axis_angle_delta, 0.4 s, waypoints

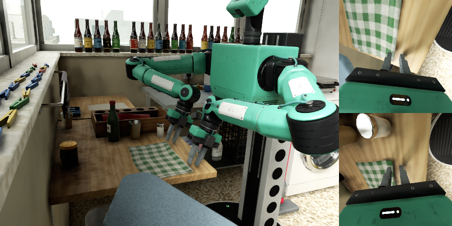R 396 -35 27, 37 -2 -93, -93 6 -37, 22. L 403 187 26, 36 -2 -93, -93 5 -36, 22. Camera 828 925 450, -38 -88 -28, -92 39 3

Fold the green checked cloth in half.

right position: -0.1 0.2 2.9; rotation: -0.09 0.76 0.65 8.3; gripper: 2.9
left position: 0.4 0.4 2.9; rotation: 0.20 0.78 -0.59 8.3; gripper: 2.9
